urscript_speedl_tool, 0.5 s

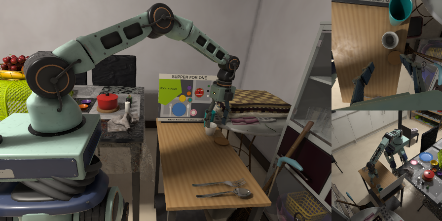R 267 404 804, -2 100 -1, 90 2 44, 90. Base. Camera 1248, 2 41 91, 100 -6 0

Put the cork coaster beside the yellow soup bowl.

speedl(in_tool([-0.042, 0.054, 0.058, 0.00, 0.00, 0.00]), a=5)
rq_move(89)
set_base([0.000, 0.000, 0.000])
